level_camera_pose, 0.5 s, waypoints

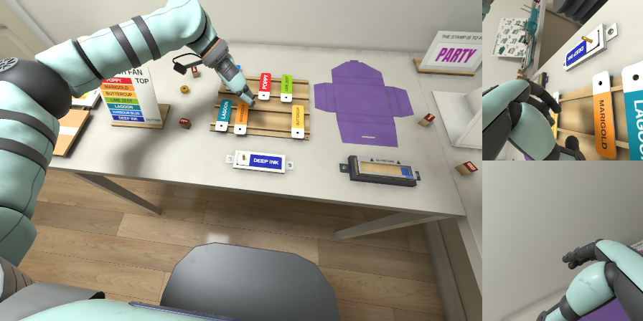R 196 106 281, -62 42 67, 72 -3 69, 81, tips 13 -10 103, 18 89 104, 3 90 105. L -2 392 370, 32 92 20, -62 5 78, 23, tips 14 -15 91, 14 -64 91, 5 -37 62. Base. Camera 457, -3 90 44, 100 3 0
R549527320438542567572497569081t500500500i500500500m500500500 L499598343532592520438505578023t500500500i500500500m500500500 B500500500

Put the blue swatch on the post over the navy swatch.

R549526320438542567572497569081 L492596373510597523403504524023
